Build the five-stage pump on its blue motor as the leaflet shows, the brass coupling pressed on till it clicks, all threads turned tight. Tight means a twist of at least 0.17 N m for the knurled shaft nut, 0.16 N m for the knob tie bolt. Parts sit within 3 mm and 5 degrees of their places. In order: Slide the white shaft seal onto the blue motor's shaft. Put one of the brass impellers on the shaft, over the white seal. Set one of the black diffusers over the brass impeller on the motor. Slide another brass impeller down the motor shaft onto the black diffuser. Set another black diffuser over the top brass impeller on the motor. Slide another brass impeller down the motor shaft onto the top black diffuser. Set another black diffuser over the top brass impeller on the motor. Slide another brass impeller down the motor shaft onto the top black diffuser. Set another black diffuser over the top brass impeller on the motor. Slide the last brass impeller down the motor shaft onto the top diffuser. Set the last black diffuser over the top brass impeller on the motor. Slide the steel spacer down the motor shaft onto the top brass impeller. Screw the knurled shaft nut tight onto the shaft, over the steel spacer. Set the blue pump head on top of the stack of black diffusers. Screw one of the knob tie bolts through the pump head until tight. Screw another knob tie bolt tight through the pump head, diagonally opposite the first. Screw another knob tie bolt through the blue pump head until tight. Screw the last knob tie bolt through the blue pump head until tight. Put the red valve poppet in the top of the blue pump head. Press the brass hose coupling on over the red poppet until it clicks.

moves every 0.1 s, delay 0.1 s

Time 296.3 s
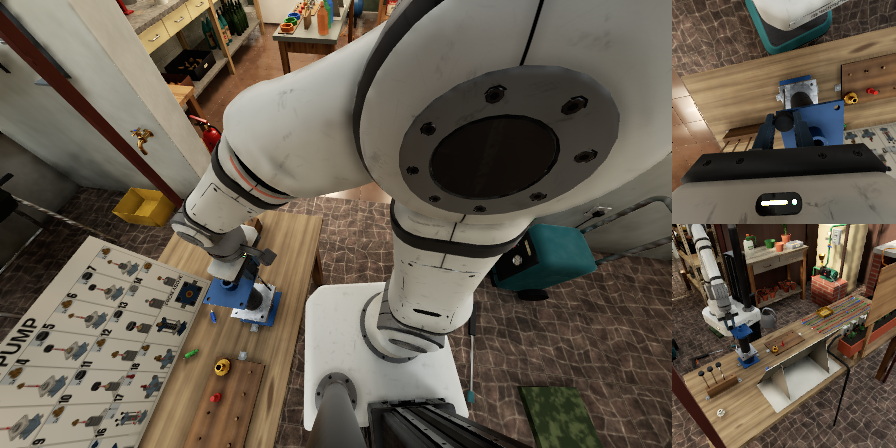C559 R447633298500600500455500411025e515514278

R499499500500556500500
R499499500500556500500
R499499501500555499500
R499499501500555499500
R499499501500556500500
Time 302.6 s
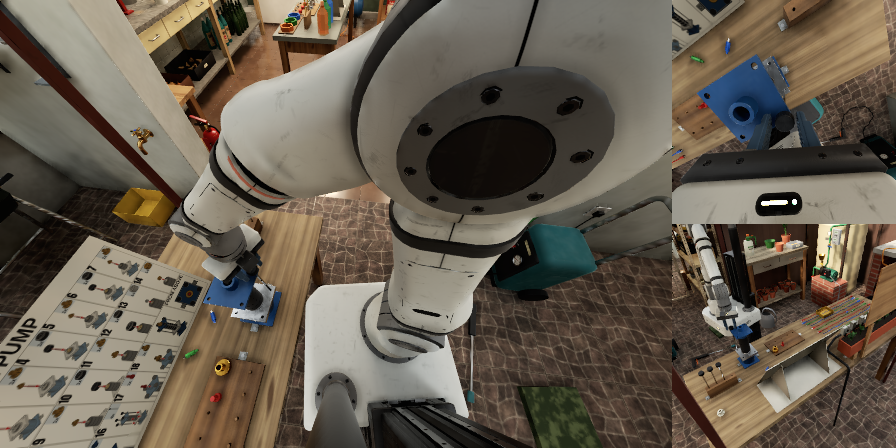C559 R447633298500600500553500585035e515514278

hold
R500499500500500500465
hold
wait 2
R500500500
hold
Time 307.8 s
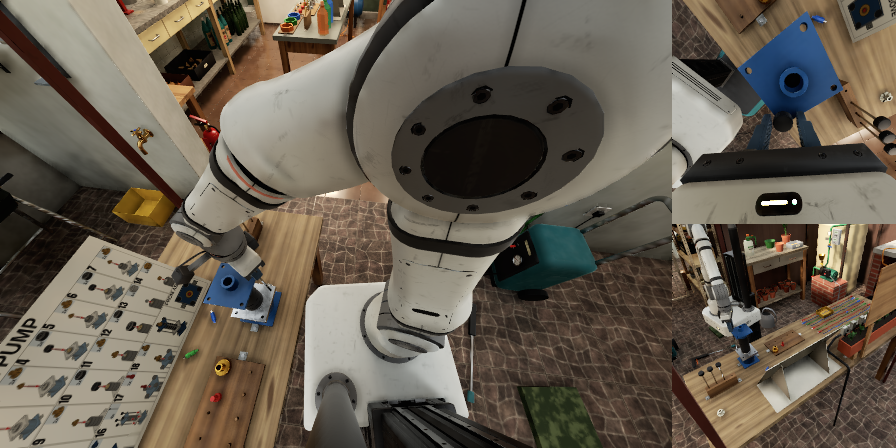C559 R447634299500600500410500544035e515514278

R500500500500447500500
R500500500500446500500
R500500500499446500500
R500500500499447500500
R500500500500447500500
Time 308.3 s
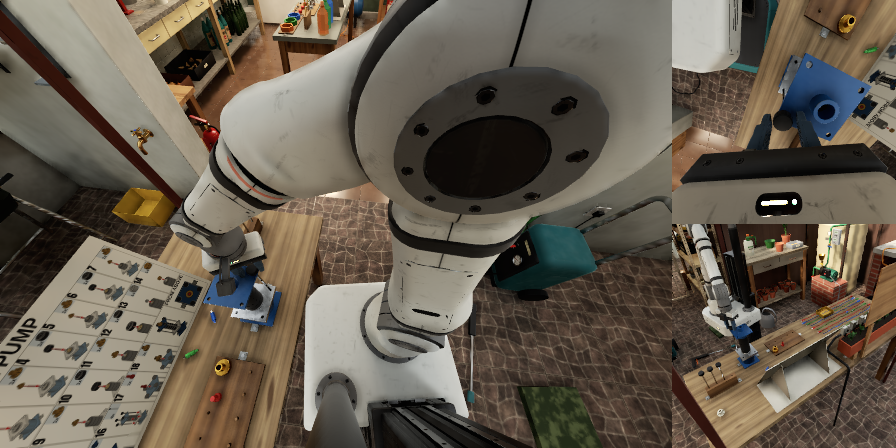C559 R447633299500600500415500447035e515514278

R500500500500446500500
R500500500500446500500
R500500501500446500500
R500500500500446500500
R500499500500447500500
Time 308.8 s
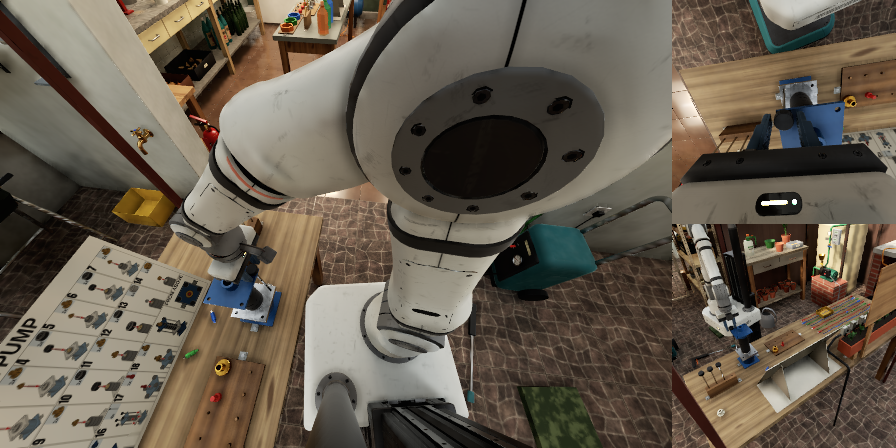C559 R447633299500600500500500400035e515514278

R500500500500447500500
R500500500499446500500
R500500500499446500500
R500500500500450500500
R500500500500469500500
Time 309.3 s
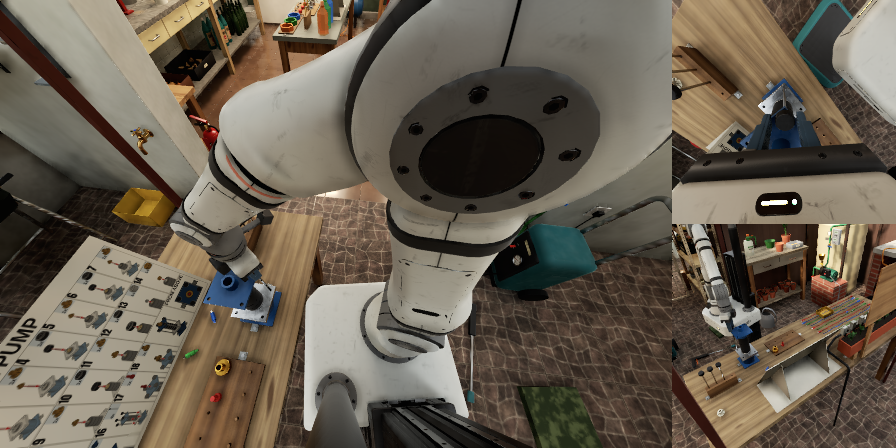C559 R447633299500600500584500446035e515514278

R500500500500489500500
hold
hold
R500499500500500500465
hold
hold
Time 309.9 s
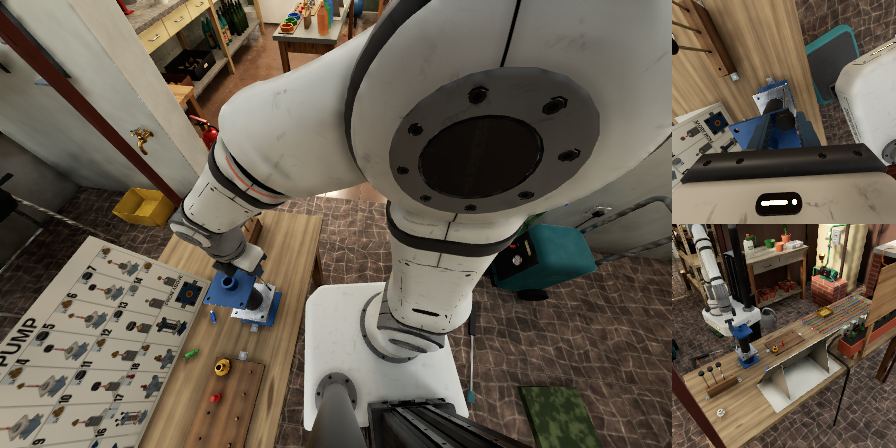C559 R447633299500600500593500463035e514514278

hold
hold
hold
R498500501500504501500
R498500501501523501500
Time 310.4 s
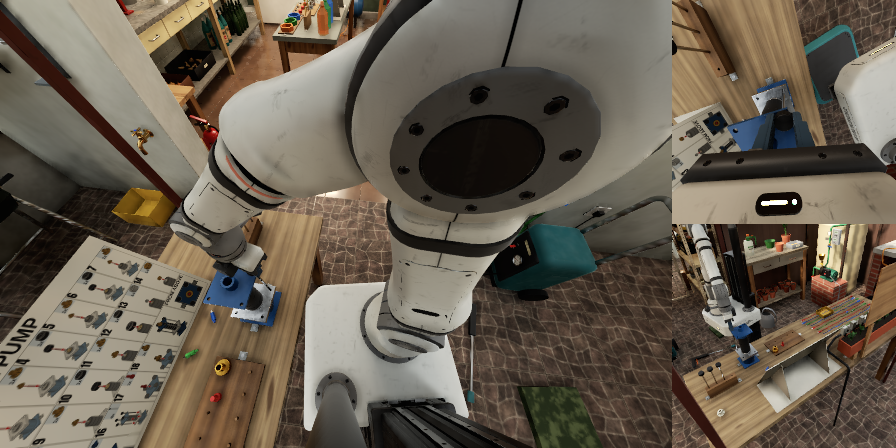C559 R447633299501600500592499461025e514514278

R498500501501544501500
R498500501501554501500
R498500501501555500500
R498500501501555500500
R498500500501555500500
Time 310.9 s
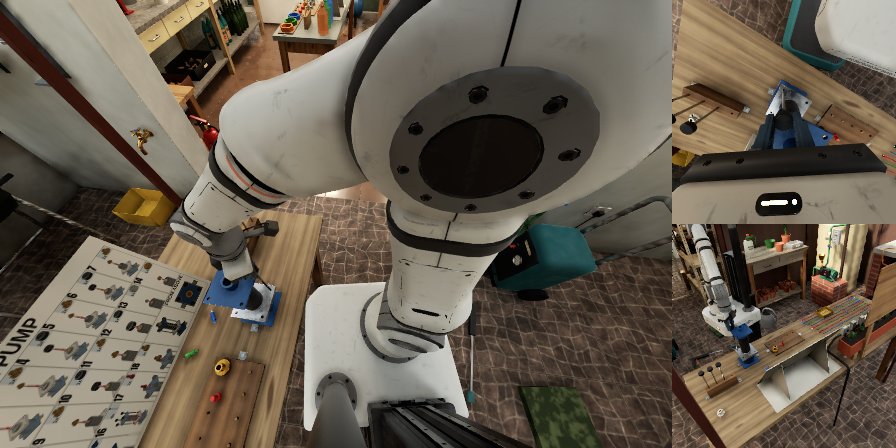C559 R447633299501600499524499403025e514514278

R499500500501556500500
R499500500501556500500
R499500500501555500500
R499500500501555500500
R499500500501556499500
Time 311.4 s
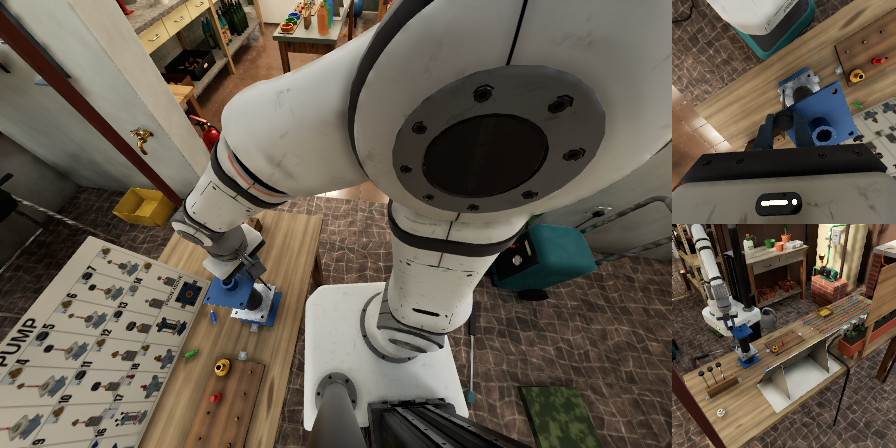C559 R447633298500600499429499430025e515514278

R499500500501556499500
R498500500501555499500
R498500500501555499500
R498500500501555499500
R498500500501556499500
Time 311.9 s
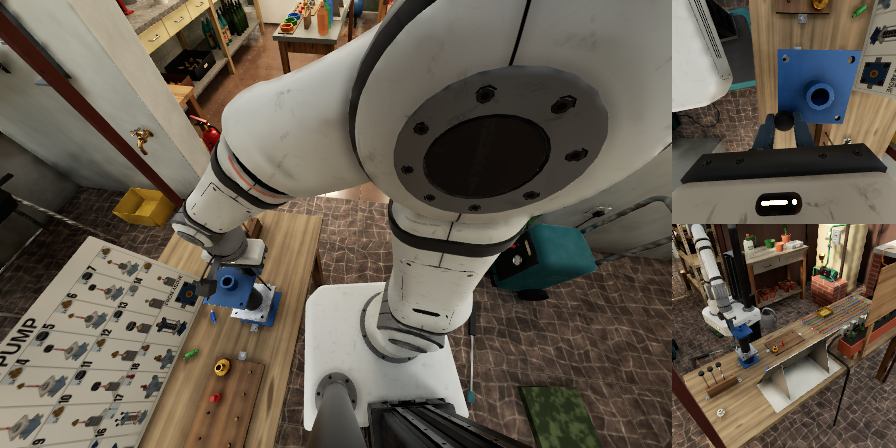C559 R447634299500600500403500525025e515514278

R498500500500556500500
R498500500500555500500
R498500500500555500500
R498500500500552500500
R498500500500534500500
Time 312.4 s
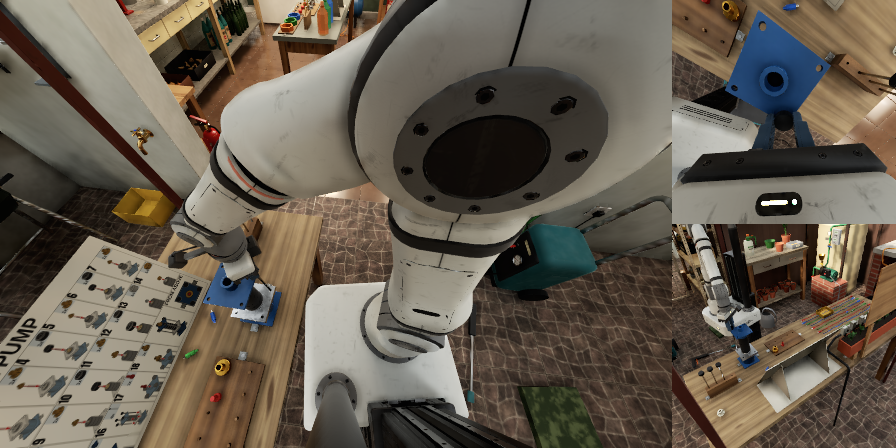C559 R447634299500600500468500595026e515514278

hold
R500500501500504500500
hold
R500500501500502500515
hold
hold
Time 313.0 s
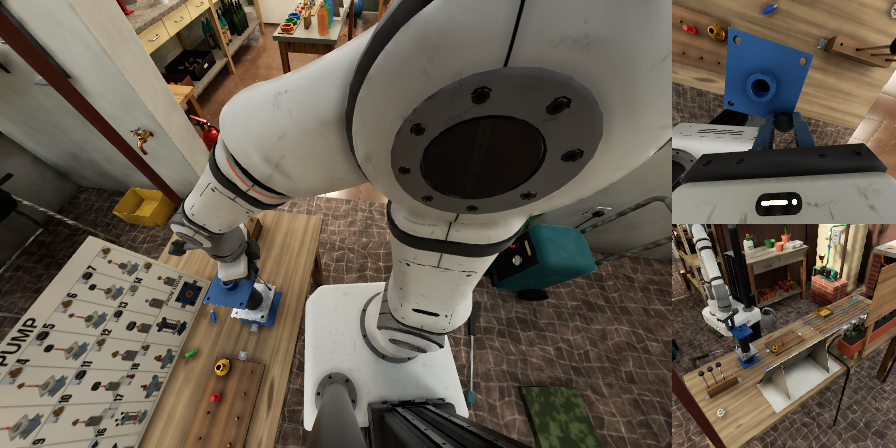C559 R447634299500600500478500598029e515514278

R500500500
R500498499
R500491500
R500482501500499500500
R498473504500493500500
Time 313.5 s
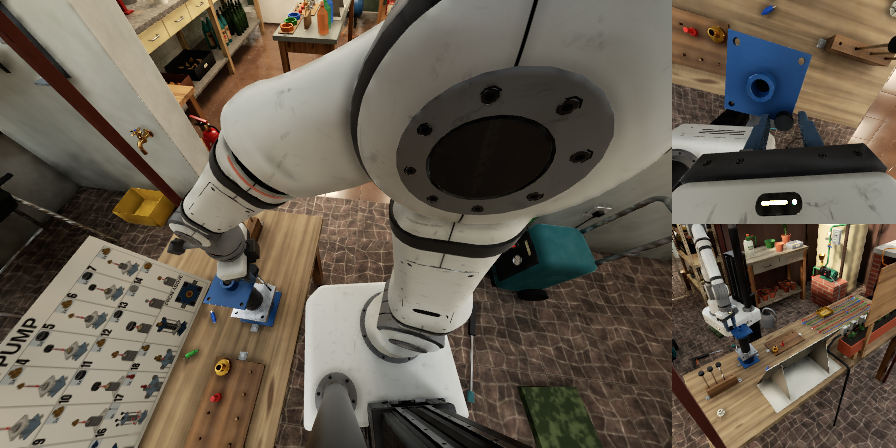C559 R447631299500600500479500598040e517513277

R494468509500486500500
R487475519500483500500
R480486528500482500500
R476500532500481500500
R476509533500481500500
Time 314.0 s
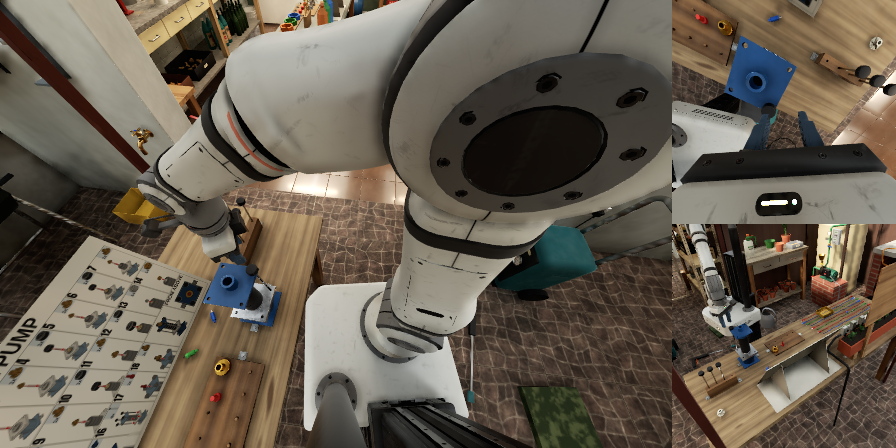C559 R440619308500600500453500588040e514514280

R477515532500482500500
R477518531500482500500
R478520531500481500500
R479521530500481500500
R479523529501482501500
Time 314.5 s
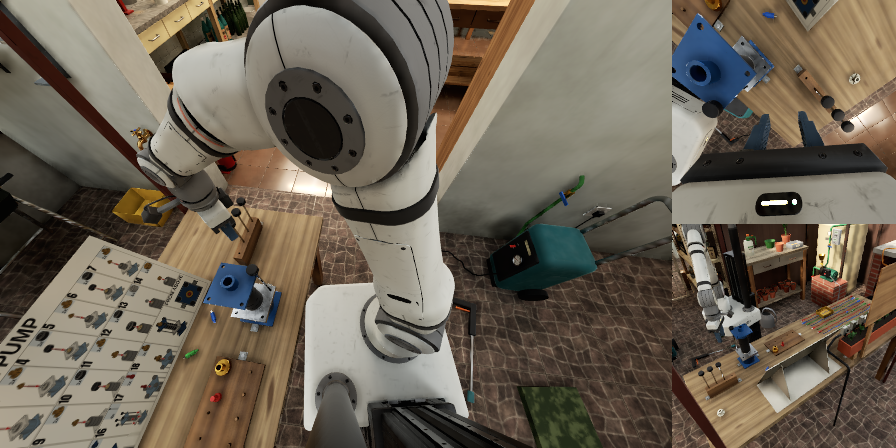C559 R427628325501600499425501567040e497521291

R479524528501482501500
R481523527500482500500
R483521525500484500500
R487517518500488501500
R491511512501492501500
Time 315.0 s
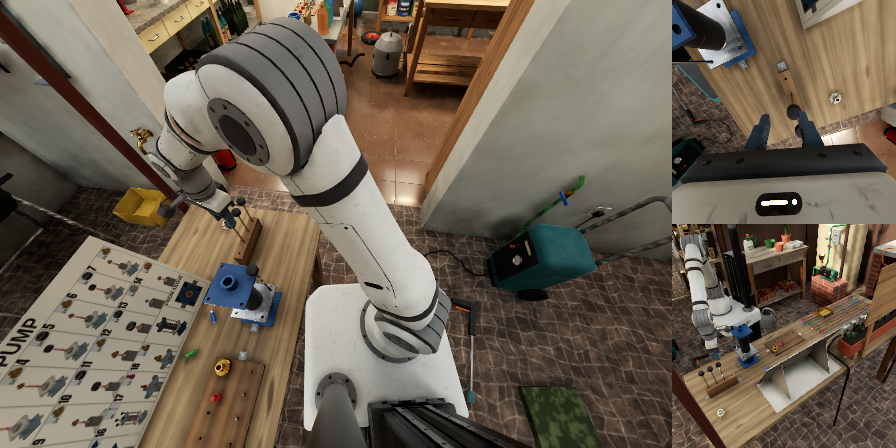C559 R417641340501600499408501540040e484531302

R496505506501496501500
hold
R500500499500500500500
R500499499
hold
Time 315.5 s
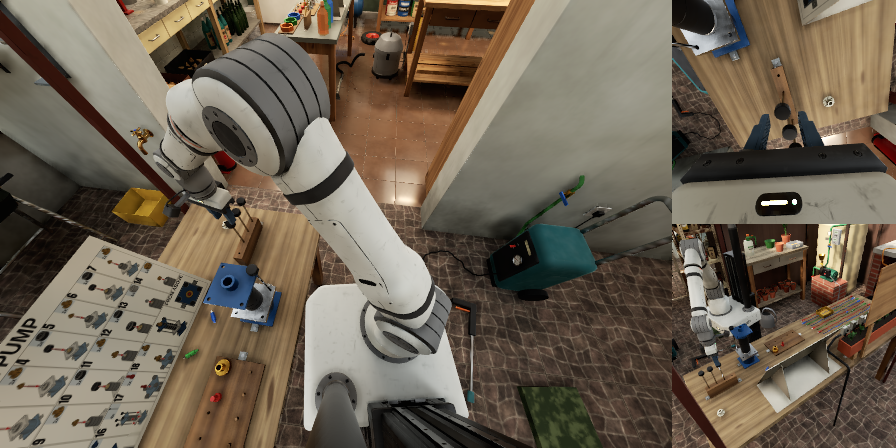C559 R415643342500600500406500534040e483532303

R500500500
R501505500
R501511500
R501515500
R501516500
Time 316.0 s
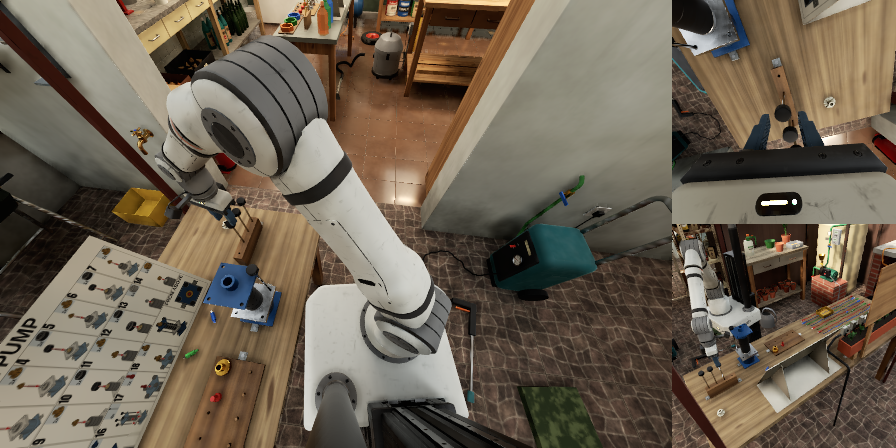C559 R416646342500600500406500535040e481533304

R501514499
R500510499
R500505500
hold
hold
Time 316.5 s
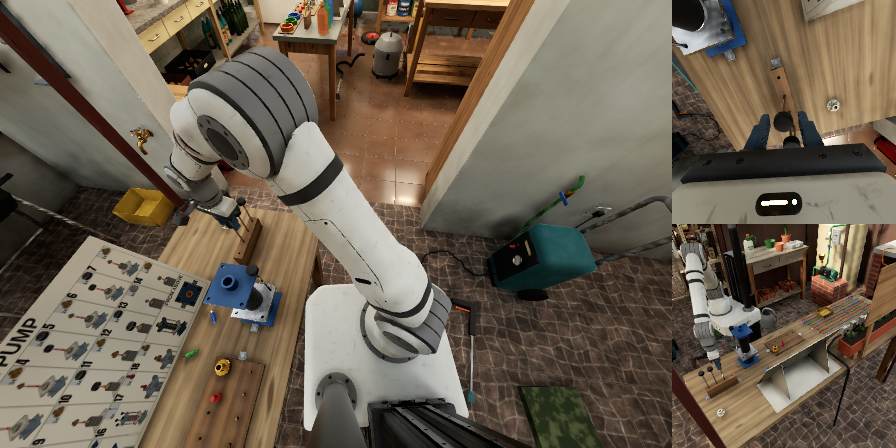C559 R416652342500600500406500535040e480535305

hold
R500499500500500500460
hold
hold
hold
hold
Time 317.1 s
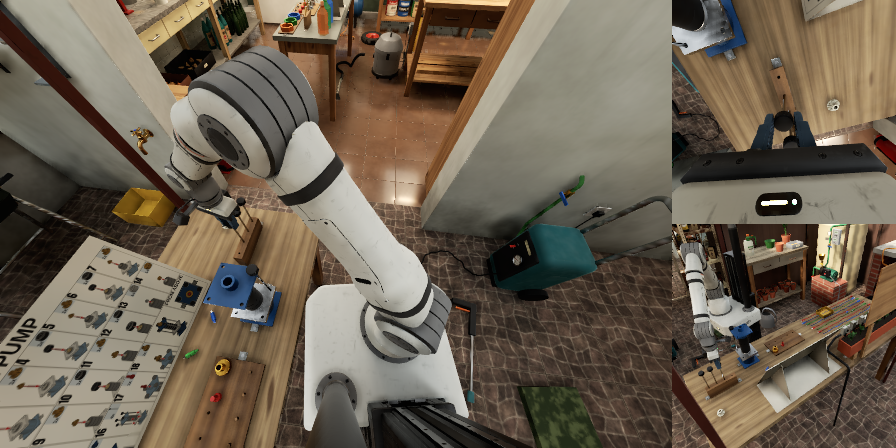C559 R416652342500600500406500535025e480535305

hold
R500499499
R500497499
R500495500
R500493500
R500491500
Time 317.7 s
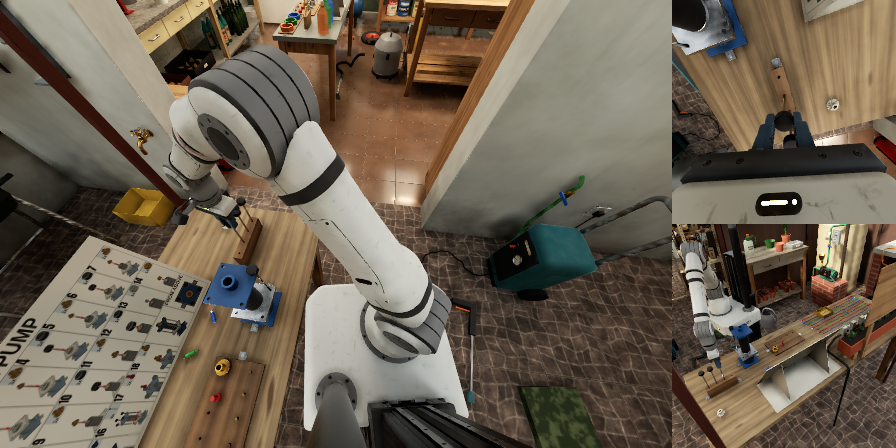C559 R416650342500600500406500535025e480534304

R500490500
R500492500
R500496500
hold
hold
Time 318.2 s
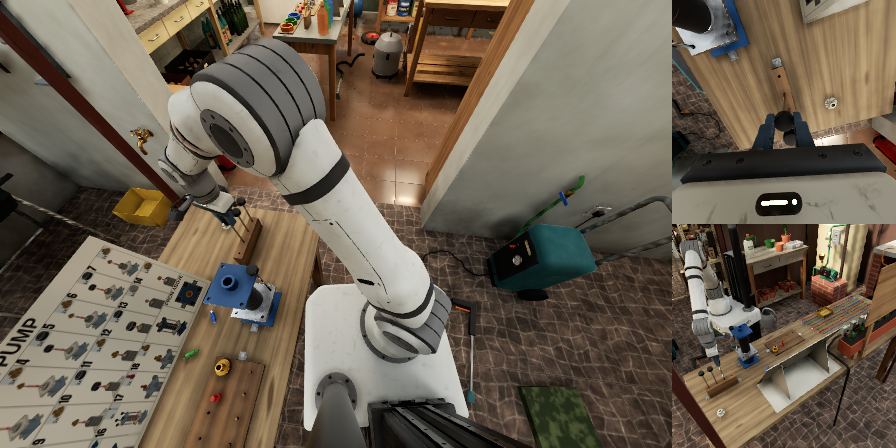C559 R416647342500600500406500535025e482533303

R500491500500498500500
R500481500500496500500
R500469500500493500500
R501460499500491500500
R501454497500490500500
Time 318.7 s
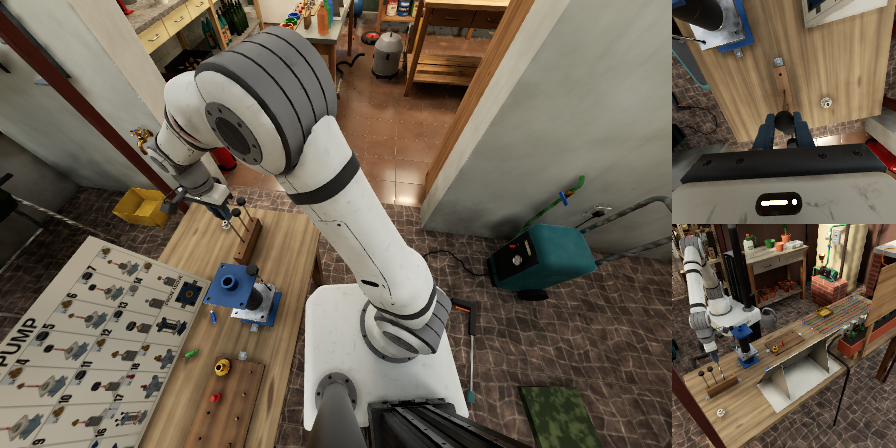C559 R416634342500600500403500525025e486529301

R501451495500489500500
R502452490500489500500
R503453485500489500500
R505456479500489499500
R506458474499489499500
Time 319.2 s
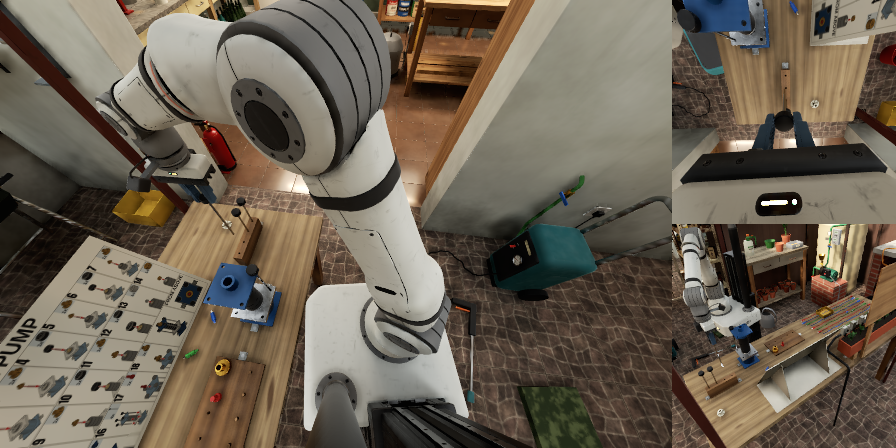C559 R417609335500600501400500505025e496522293

R506462469499489500500
R507465466500489500500
R508468463500488500500
R508471460499488500500
R509475458499489500500
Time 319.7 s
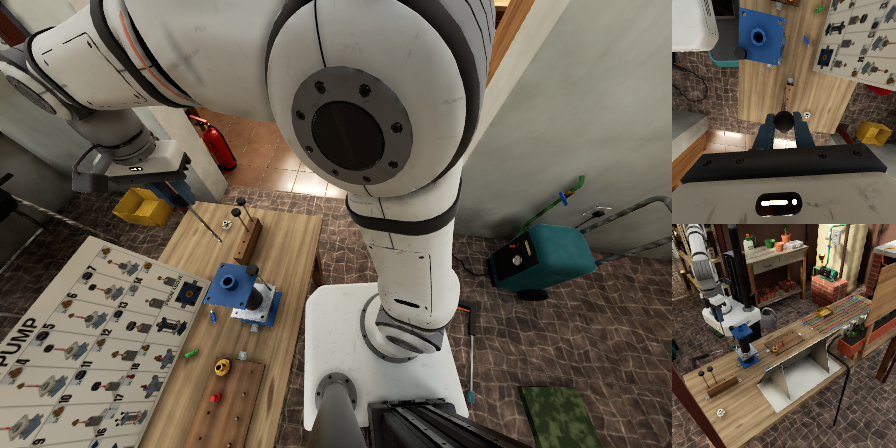C559 R421590316500600500402500483025e508516282

R509478457500489500500
R510481455500489499500
R510483455499489499500
R509486457499490500500
R508489460500491500500
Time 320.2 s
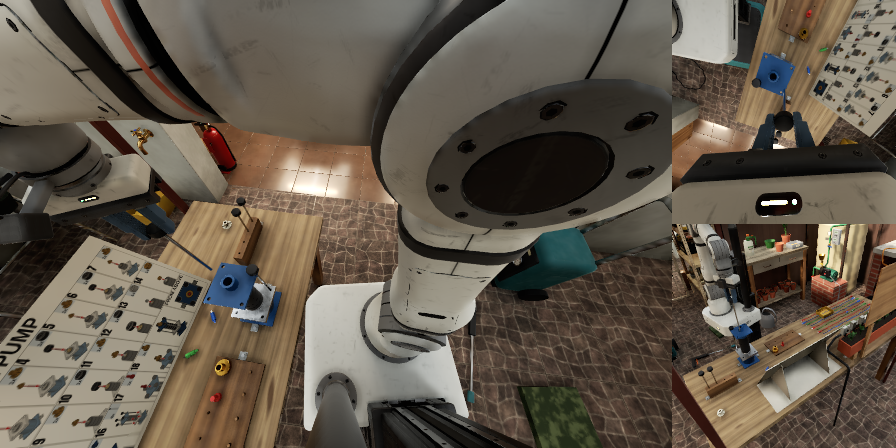C559 R426580294500600500406500465025e517513276

R506493469500493500500
R504496480499495500500
R502499491
hold
hold
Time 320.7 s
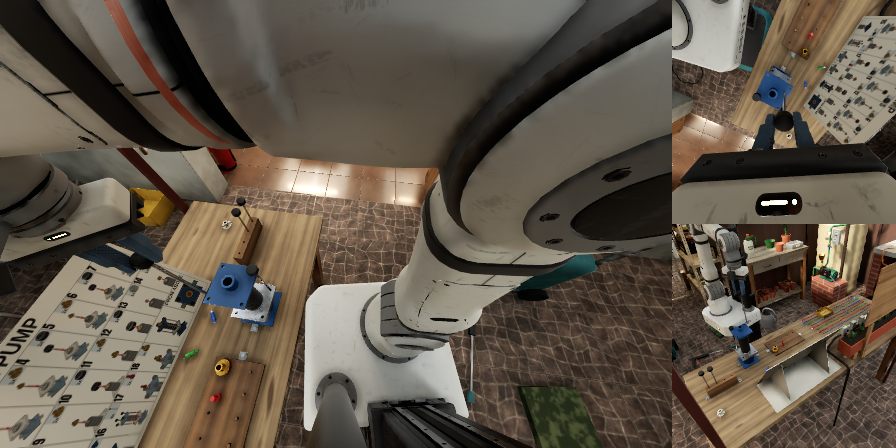C559 R429578282500600500410500456025e522512273

hold
R496505500
R492512500
R489518500
R489520500500499499500
R493518500
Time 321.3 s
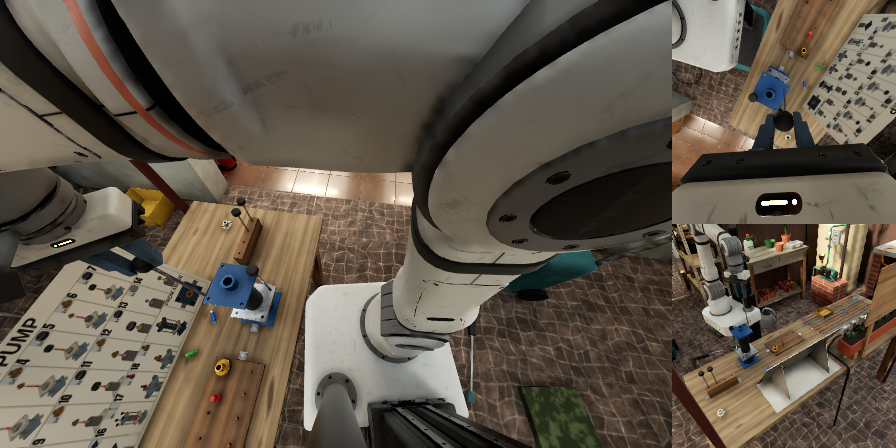C559 R425584282500600500410500456025e517513273

R496515500500500500500
R499508500
hold
hold
hold
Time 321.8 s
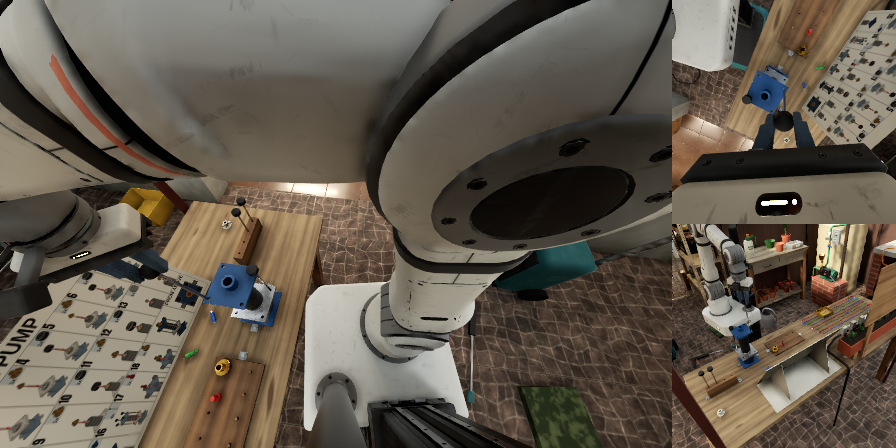C559 R424589282501600500410501456025e515513273

R500502500
R500505500
R500507500
R500506500
R501504500
hold
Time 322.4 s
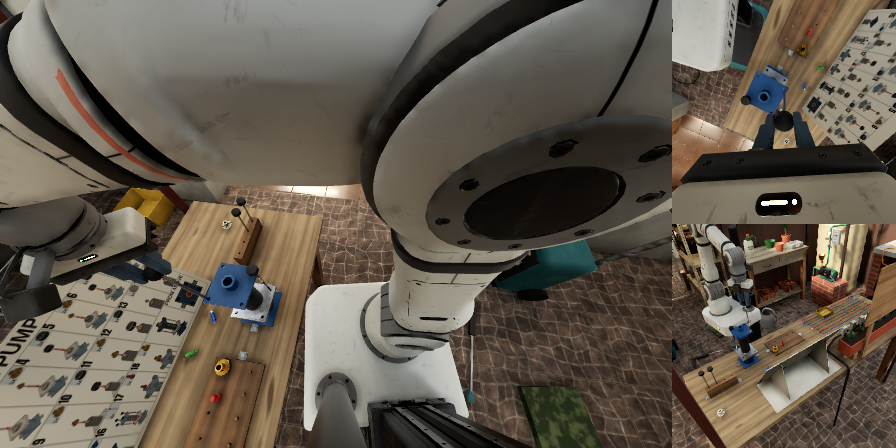C559 R424592282501600500410501456025e515514274

hold
hold
R499509500
R500520500
R500530499
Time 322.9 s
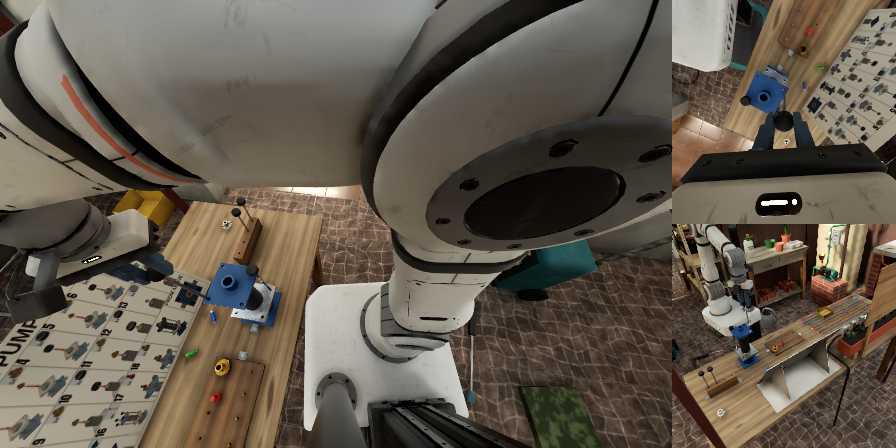C559 R424595282501600500410501456025e513514274

R500536499
R500539500
R500539500
R500531500
R500522499
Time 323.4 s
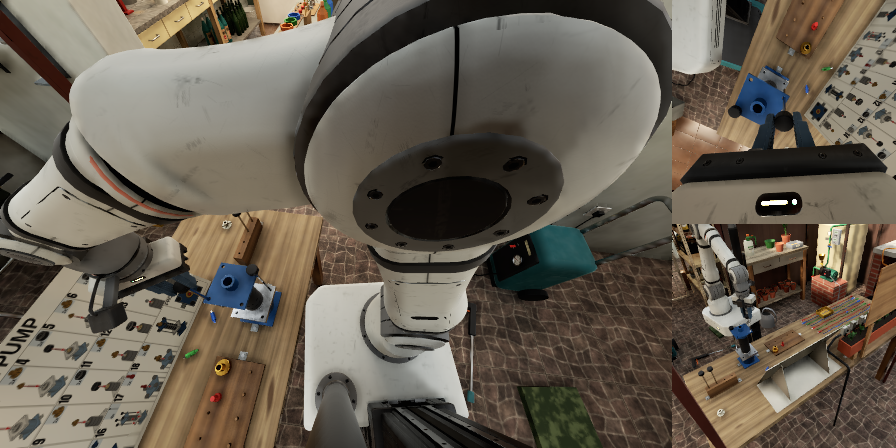C559 R424615282501600500410501456025e507516274

R500511500
hold
hold
hold
R500507500
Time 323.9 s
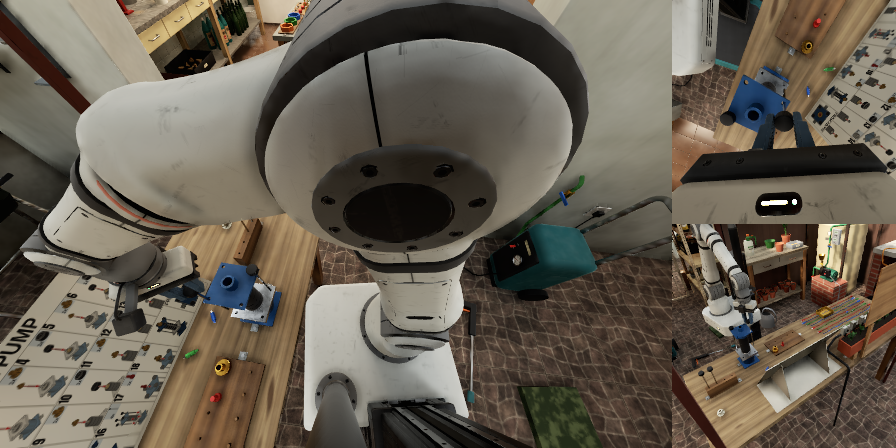C559 R424619282501600500410501456025e505516274

R501515499
R500522499
R500524500500500499500
R501521500
R500515500
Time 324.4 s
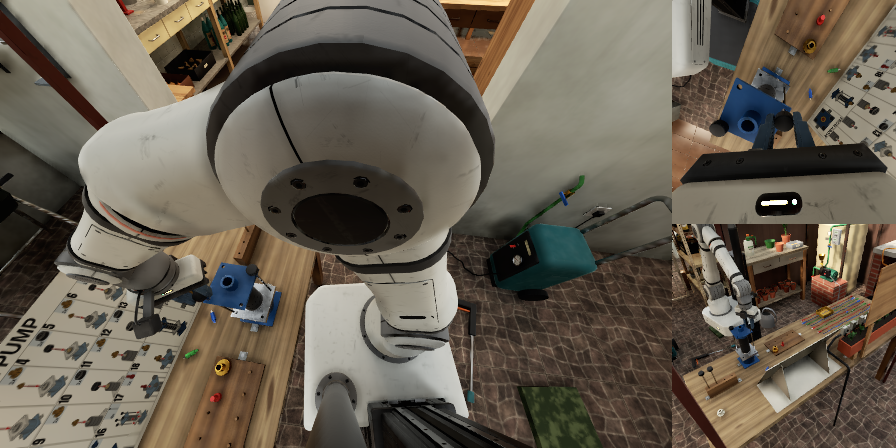C559 R424630282502600500410502456025e500518275

R500510500
R500507500
hold
hold
R500502500500507501500
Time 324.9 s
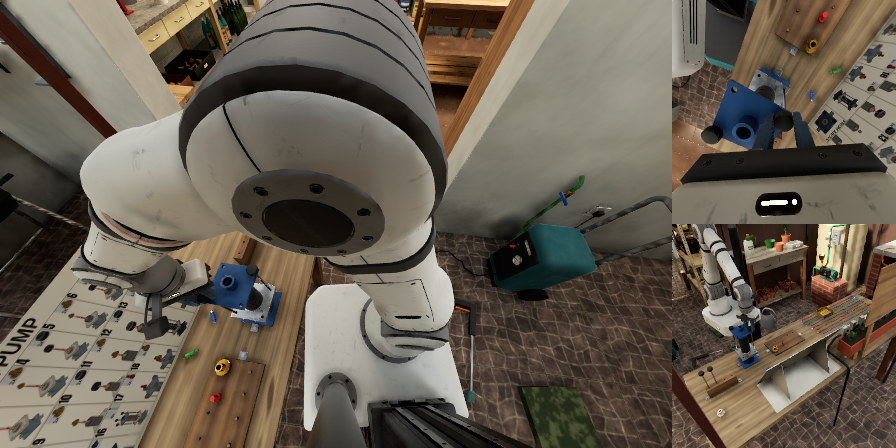C559 R424633282502600500410502456025e498519275

R499501500500516502500
R499501500501529502500
R499501500501542501500
R499501500500548501500
R499501500500548501500
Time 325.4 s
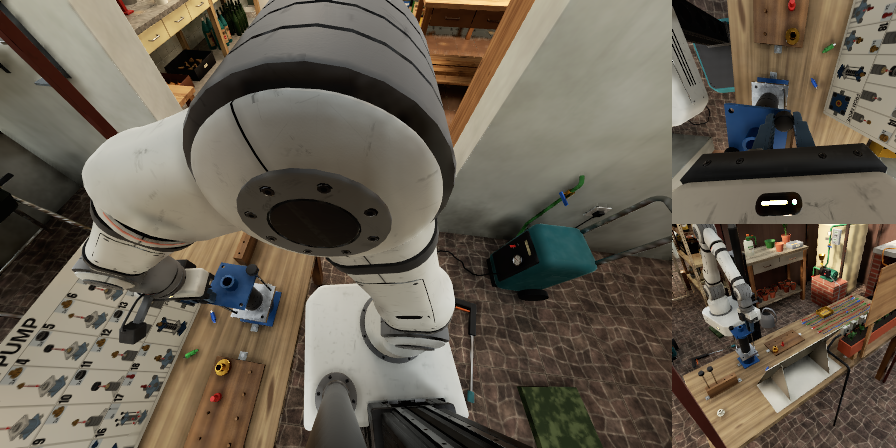C559 R424633281501600500401501514025e498518275

R500501500501548501500
R500501500501548501500
R499501500500549501500
R497501501500549501500
R497501501500548501500
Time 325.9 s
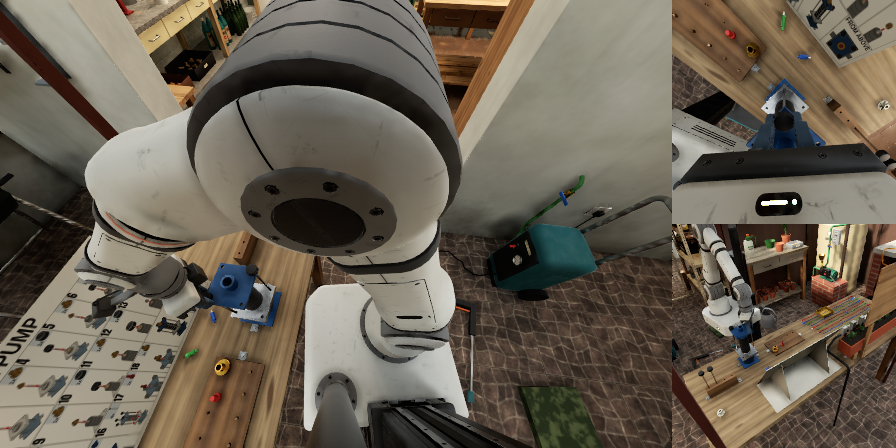C559 R424633281500600500450500587025e499518275

R497501501500545500500
R497501501501528500500
hold
R498501500500501501500
hold
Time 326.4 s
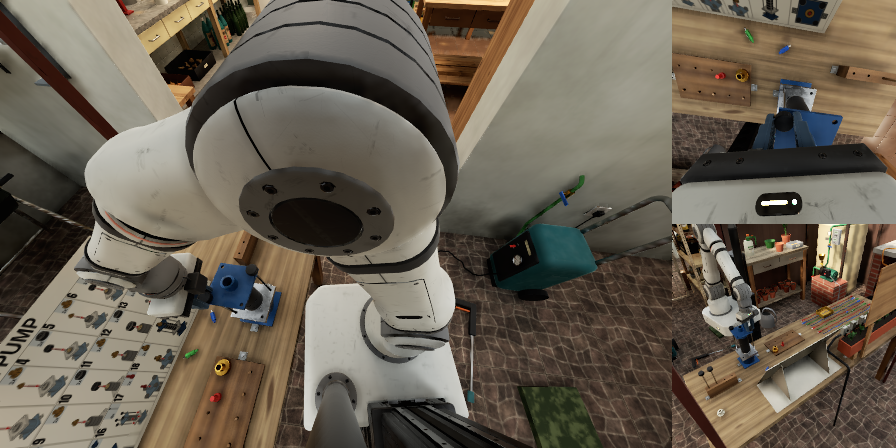C559 R424633281500600499491501600025e499518275

hold
R498501500500500501510
hold
hold
hold
R500500500501495500500
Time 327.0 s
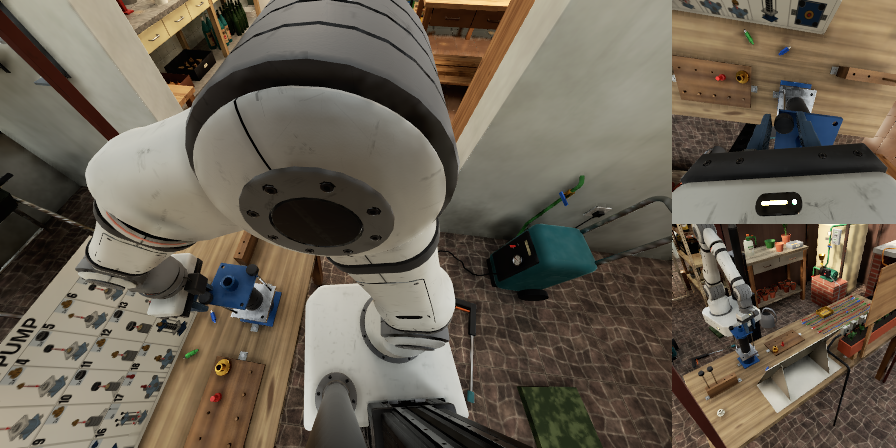C559 R424633281500600499492501600035e499518275

R500500500500476500500
R499500500500456500500
R500499501500447500500
R500499500500445500500
R500499500499444500500
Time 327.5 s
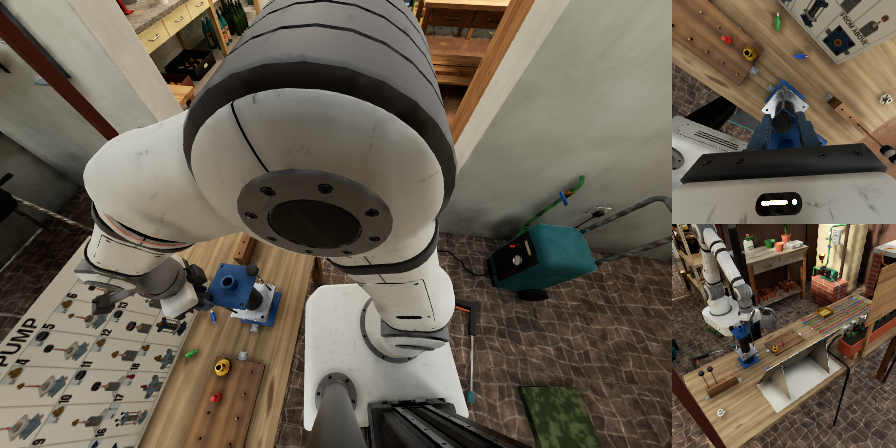C559 R424633281500600500425500567035e499518275

R500500500499444500500
R500500500500445500500
R500500500500445500500
R500500500500445500500
R501500501499445500500
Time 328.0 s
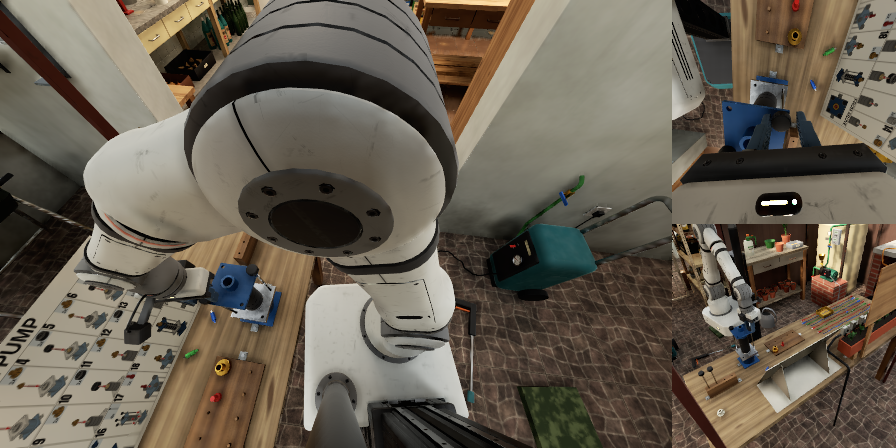C559 R424633281500600500405500469035e499518275

R501499500499444500500
R500499500500444500500
R500500500500445500500
R500500500500445500500
R500500500500445500500
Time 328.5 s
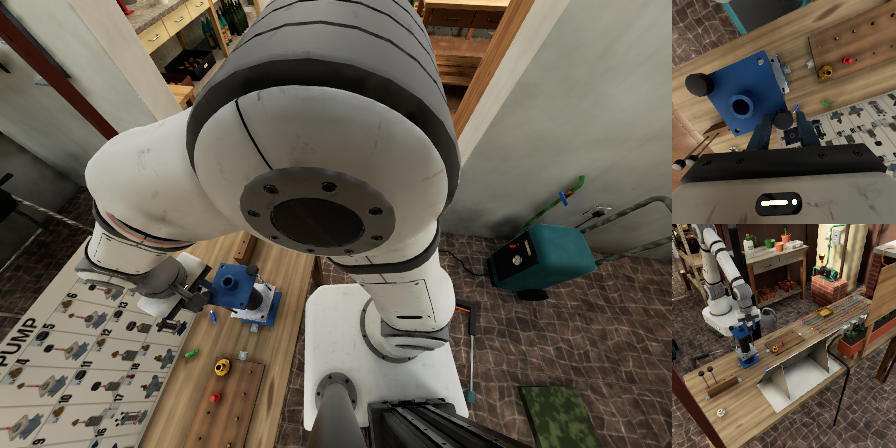C559 R424633281500600500479500402035e499518275

R500500500500445500500
R500500500500444500500
R500499500500444500500
R500499500500445500500
R500500500500445500500
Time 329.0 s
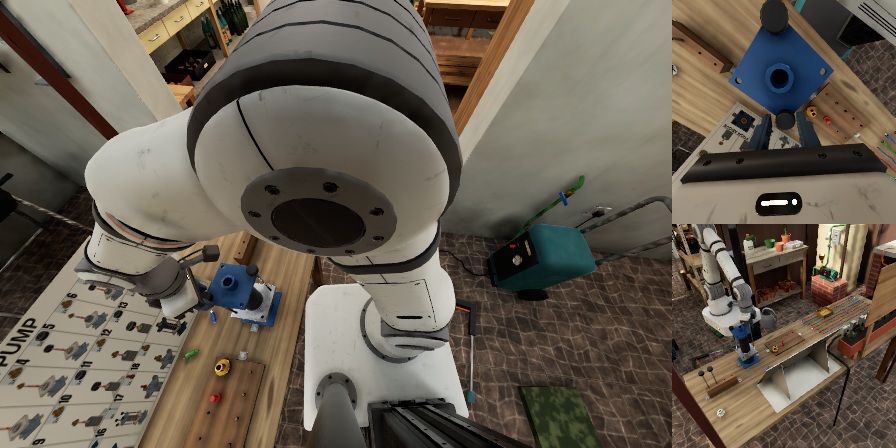C559 R424633281500600500574500433035e499518275

R500500500499445500500
R500500500499445500500
R500500500500444500500
R500500500500444500500
R500499500500445500500
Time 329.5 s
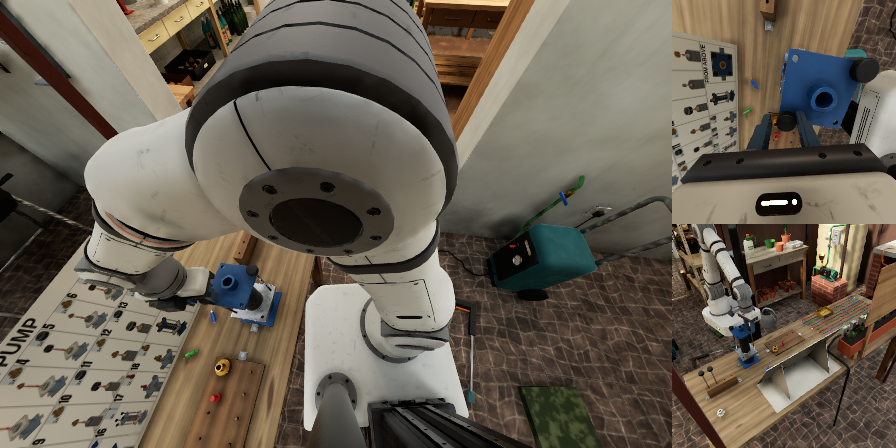C559 R424633281500600500595500531035e499518275

R501499500500445501500
R501499500500445501500
R500500500500448500500
R500500500500467500500
R500500500
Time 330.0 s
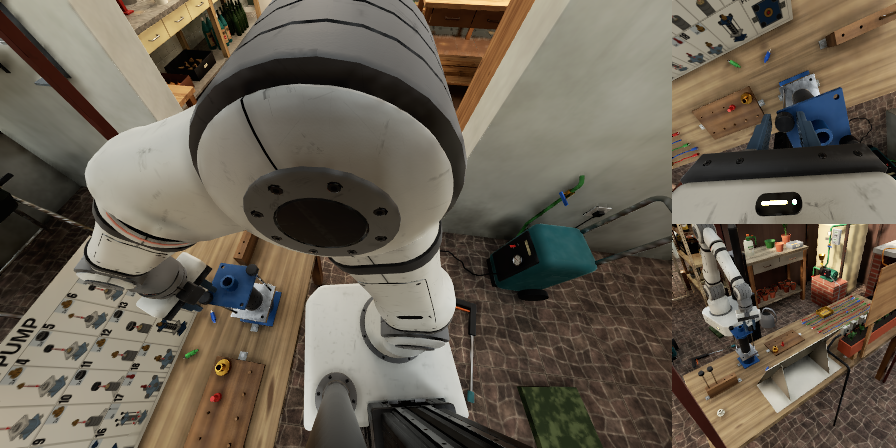C559 R424633281500600500535500594035e499518275

hold
hold
R500500500500500500465
R500500500
hold
hold
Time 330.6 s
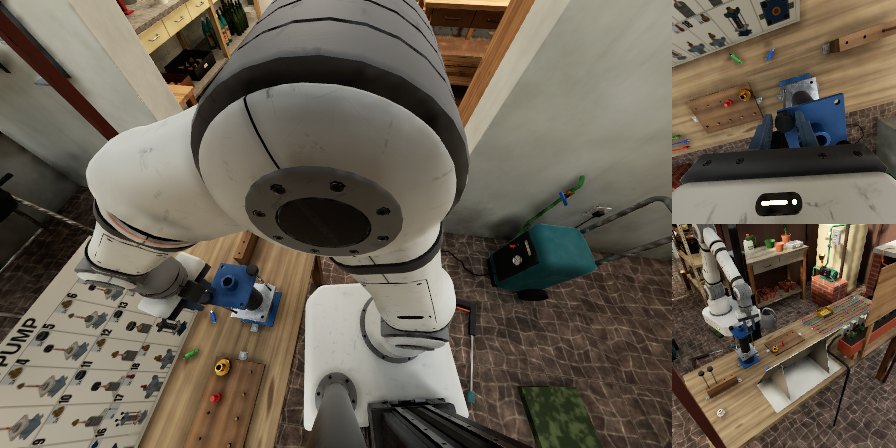C559 R424632281500600500534500594026e499518275

R499500499500504500500
R499500499500523500500
R499500499500544500500
R499500499500554500500
R499500499500556500500
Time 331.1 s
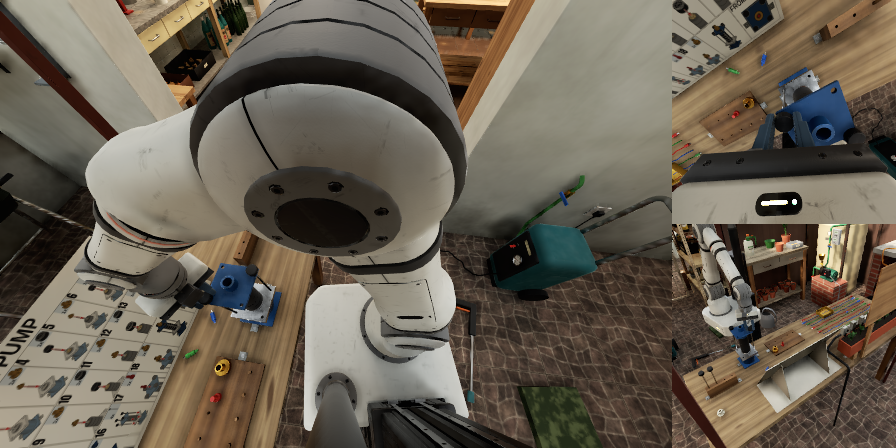C559 R424632281500600500570500571025e499518275

R499500499500557500500
R498500498500557500500
R498500498500556500500
R497500498500556500500
R497500498500556500500
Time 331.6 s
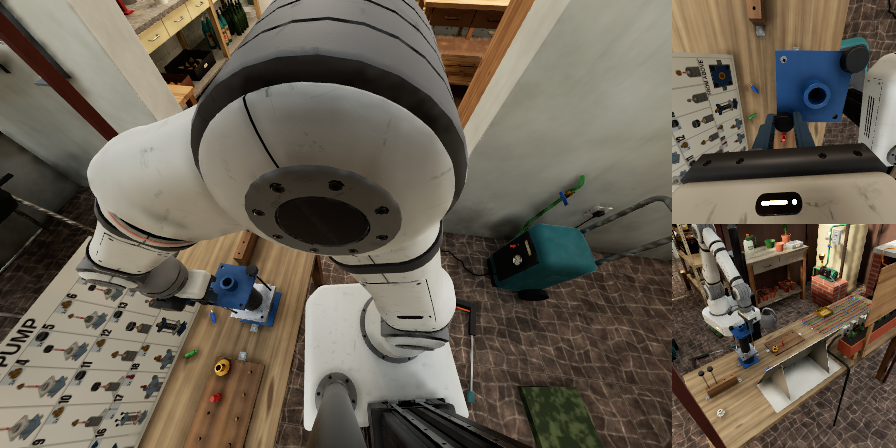C559 R424633282500600500597500475025e499518275

R497500498500556500500
R496500498500556500500
R496500499500556501500
R495500499500556501500
R495500499500557501500
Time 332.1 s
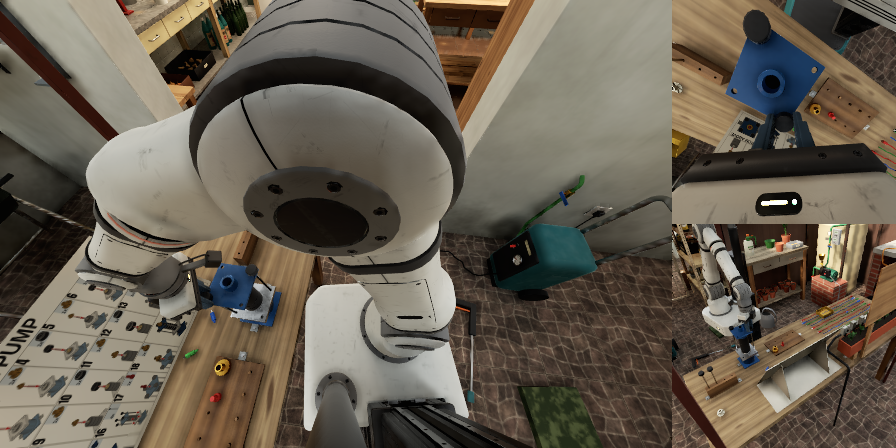C559 R425633281501600500527500404025e499518275

R495500500500557501500
R495500500501556501500
R495500501501556501500
R495500501501556501500
R496500502502556501500
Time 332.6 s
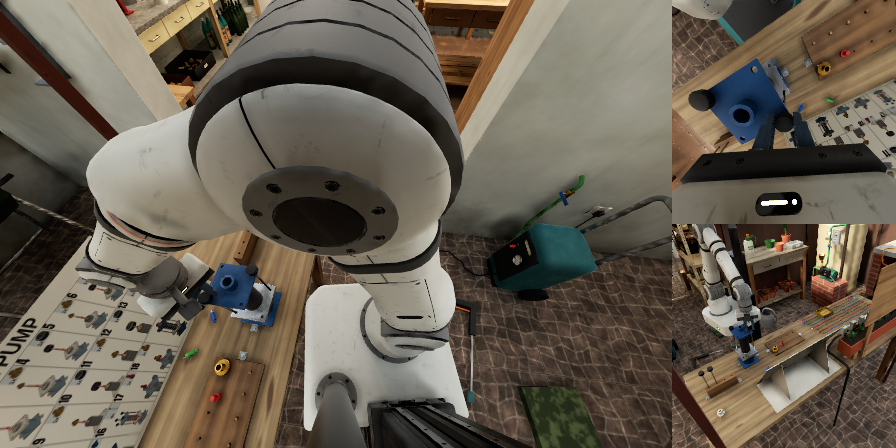C559 R425633281501600499430500428025e499518275

R496500502502556500500
R496500502502556500500
R497500502501556500500
R497500503501556500500
R498500502501556500500
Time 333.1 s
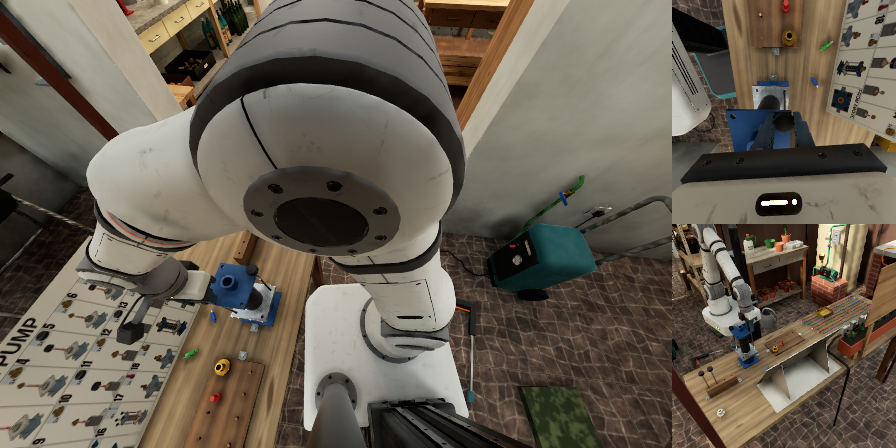C559 R424633281500600499403500524025e499518275

R498500502501556500500
R499500502501556499500
R499500502501557499500
R499500502501553499500
R499500501500533500500
